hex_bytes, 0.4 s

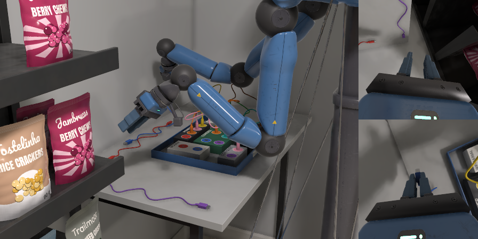R -18 517 1915, 17 87 46, 75 19 -64, 14. L -158 458 1269, -75 66 0, -37 -42 -83, 32. Base. Camera 1468, 0 33 95, 100 1 0

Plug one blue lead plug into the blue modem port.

45990A46B965434866FFF800800800800800800A9E800800800
